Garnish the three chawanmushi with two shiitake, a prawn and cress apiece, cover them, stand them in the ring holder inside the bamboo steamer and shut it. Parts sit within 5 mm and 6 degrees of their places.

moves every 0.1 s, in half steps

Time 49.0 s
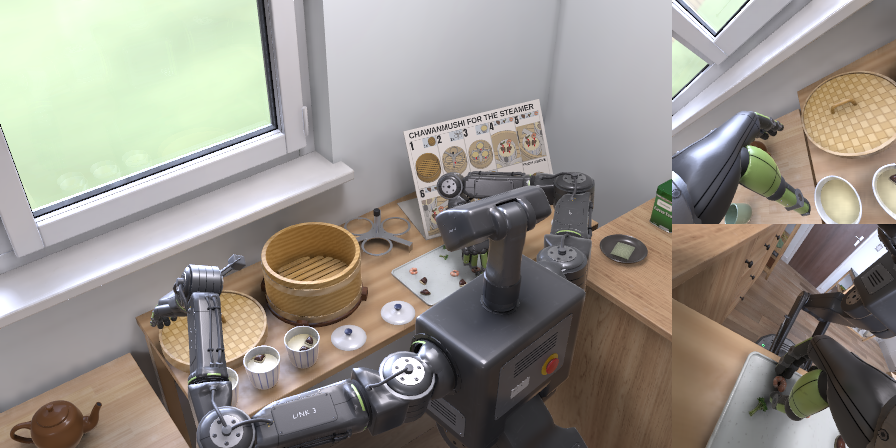C537 R577812614500600499546499411024t515527624i524565626m506566625r490540566l479539559e630755609 L412769523500600500576500434096t515512623i521394624m504394625r487393622l472396602e445745436

R503504499i500494500m500495500r500500501l500500501
Rt500504500i500493499m500495500
Rt500501500i500493499m500498500
Rt500499500i500495500m500501500
Rt500501500i499499500m500499500r500500499l500500499
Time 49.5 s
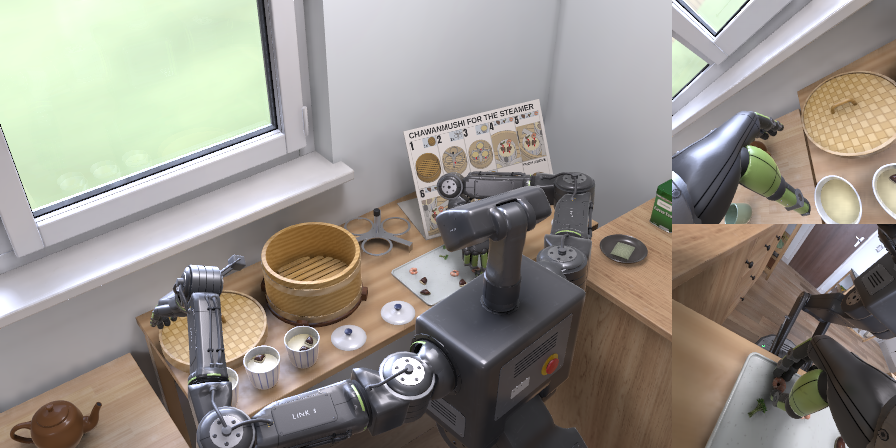C537 R577812613500600499546499411018t515528624i524559626m506562626r490540566l479539560e630755609 L412769523500600500576500434096t515512623i521394624m504394625r487393622l472396602e445745436

Rt500501500m500499499
Rr500500498
Rl501500499
R500502500
R500500500
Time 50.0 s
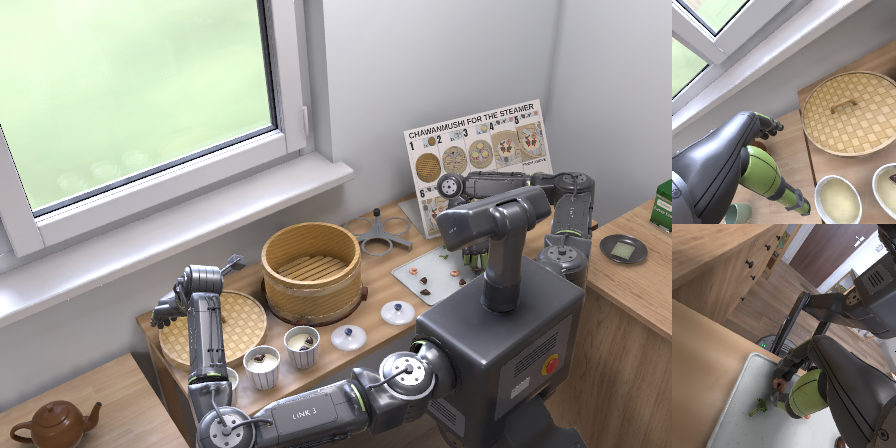C537 R577812614500600499546499411017t515529624i524560626m506562625r490540565l479539558e630755609 L412769523500600500576500435096t515512623i521394624m504394625r487393622l472396602e445745436

R500498500
hold
R501496498m500499500
R503494499
R503492499
